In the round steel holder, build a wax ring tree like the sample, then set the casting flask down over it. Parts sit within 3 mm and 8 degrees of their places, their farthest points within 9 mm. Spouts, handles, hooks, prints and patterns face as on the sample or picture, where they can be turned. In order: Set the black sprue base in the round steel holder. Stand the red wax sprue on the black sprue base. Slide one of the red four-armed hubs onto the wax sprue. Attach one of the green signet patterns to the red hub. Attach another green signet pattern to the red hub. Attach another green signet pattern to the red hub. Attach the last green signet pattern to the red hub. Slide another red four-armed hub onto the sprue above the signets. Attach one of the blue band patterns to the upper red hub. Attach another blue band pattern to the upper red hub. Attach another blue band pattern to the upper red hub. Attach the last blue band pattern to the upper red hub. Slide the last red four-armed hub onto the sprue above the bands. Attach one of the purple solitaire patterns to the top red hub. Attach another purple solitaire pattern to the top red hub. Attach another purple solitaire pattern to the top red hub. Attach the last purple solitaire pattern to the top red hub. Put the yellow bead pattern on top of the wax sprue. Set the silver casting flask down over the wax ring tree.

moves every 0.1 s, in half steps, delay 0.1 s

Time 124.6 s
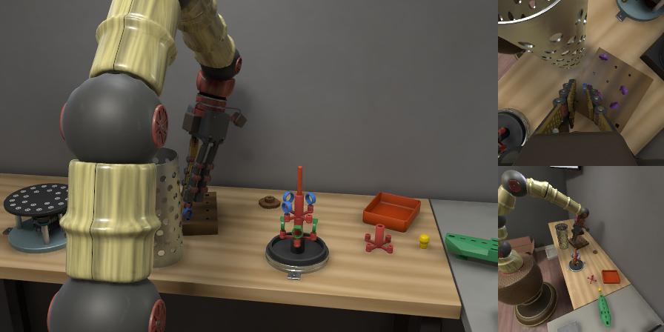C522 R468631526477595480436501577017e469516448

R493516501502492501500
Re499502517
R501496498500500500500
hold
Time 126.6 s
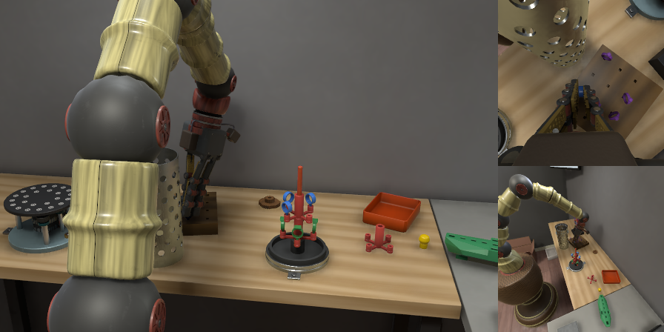C522 R468640527477595479433500574009e469519452

hold
hold
R499484497
R499470497
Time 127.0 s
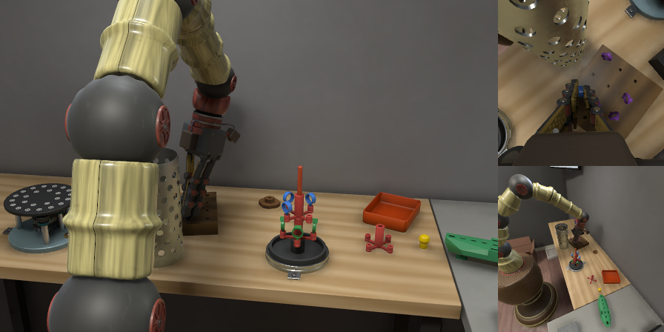C522 R467639527477595479433500574008e469518451

R504458495
R511456490
R528456475
R545458459498502499500
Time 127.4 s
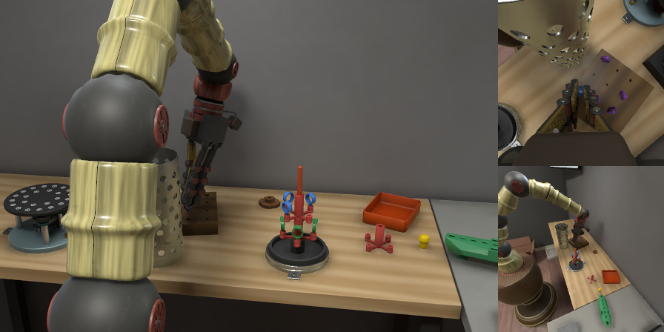C522 R470630524477595480433500574008e470515446

R558458443
R566456435500504500500
R567458433
R565460433498504499500
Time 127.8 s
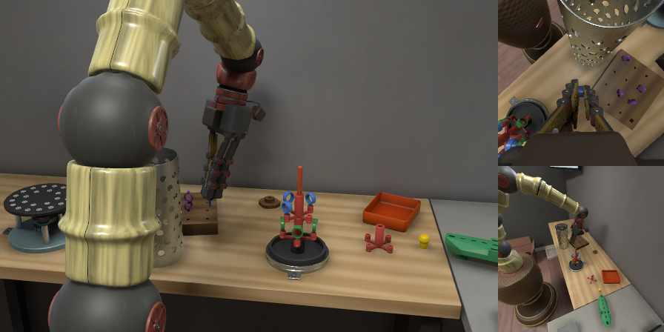C522 R484621511476595481435499576008e473508434

R566462431
R566462431498504499500
R569462432
R572464436499504497500
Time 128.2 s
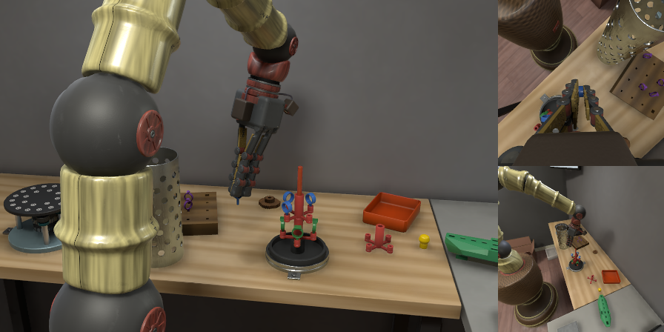C522 R499613497475595482437499578008e476503423

R579468445
R585470457498502499500
R592478475498504499500
R594488491498504499500
